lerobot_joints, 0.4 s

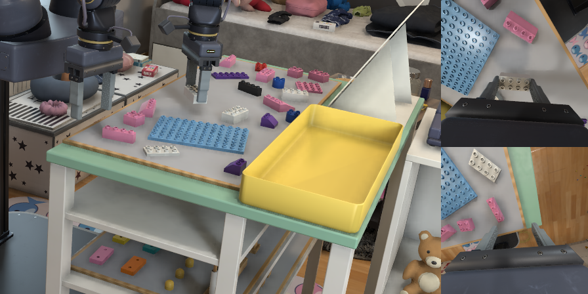R joints -10 31 -32 125 -13 22 5, 350 -307 75, 0 0 -100, -18 -98 0, 74. L joints -8 60 24 97 -55 49 -69, 444 -19 56, 0 0 -100, -69 72 0, 63. Torso joints 535. Base. Camera 1007 -1461 545, -30 88 -37, 92 36 12
{"right_j1.pos": -10.5, "right_j2.pos": 30.7, "right_j3.pos": -31.6, "right_j4.pos": 125.1, "right_j5.pos": -12.6, "right_j6.pos": 22.2, "right_j7.pos": 5.3, "right_grip.pos": 67, "left_j1.pos": -8.1, "left_j2.pos": 60.1, "left_j3.pos": 23.8, "left_j4.pos": 96.5, "left_j5.pos": -54.6, "left_j6.pos": 49.3, "left_j7.pos": -69.2, "left_grip.pos": 57, "t1.pos": 534.7, "forward.pos": 0.0, "left.pos": 0.0, "turn_left.pos": 0.0}

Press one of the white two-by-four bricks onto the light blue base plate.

{"right_j1.pos": -10.6, "right_j2.pos": 30.7, "right_j3.pos": -31.6, "right_j4.pos": 125.1, "right_j5.pos": -12.6, "right_j6.pos": 22.2, "right_j7.pos": 5.4, "right_grip.pos": 67, "left_j1.pos": -16.8, "left_j2.pos": 73.6, "left_j3.pos": 29.1, "left_j4.pos": 75.4, "left_j5.pos": -54.5, "left_j6.pos": 59.8, "left_j7.pos": -90.8, "left_grip.pos": 48, "t1.pos": 534.7, "forward.pos": 0.0, "left.pos": 0.0, "turn_left.pos": 0.0}
